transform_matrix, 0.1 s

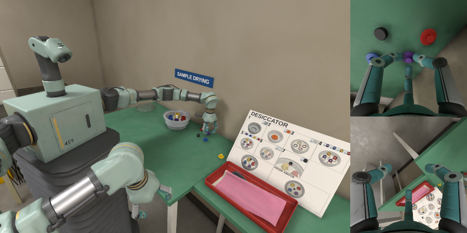R 489 -30 136, -1 39 -92, -1 92 39, 80, tips 0 -48 147, 41 24 147, -42 24 147. L 455 659 24, 3 7 -100, -64 77 3, 26, tips 0 20 147, 19 -11 147, -19 -11 147. Base. Camera 725 -332 616, -42 79 -44, 87 48 3
right matrix: -1.000 -0.005 -0.007 0.489 -0.007 0.920 0.393 -0.030 0.004 0.393 -0.920 0.136; gripper: 0.080; thumb: 0.000 -0.048 0.147; index: 0.041 0.024 0.147; middle: -0.042 0.024 0.147
left matrix: -0.771 -0.637 0.027 0.455 -0.634 0.770 0.067 0.659 -0.063 0.035 -0.997 0.024; gripper: 0.026; thumb: 0.000 0.020 0.147; index: 0.019 -0.011 0.147; middle: -0.019 -0.011 0.147
base: 0.000 0.000 0.000

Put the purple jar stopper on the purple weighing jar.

right matrix: -1.000 -0.005 -0.007 0.489 -0.007 0.919 0.393 -0.030 0.004 0.393 -0.919 0.136; thumb: 0.000 -0.049 0.147; index: 0.042 0.024 0.147
left gripper: 0.018; thumb: 0.000 0.015 0.147; index: 0.015 -0.008 0.147; middle: -0.015 -0.008 0.147
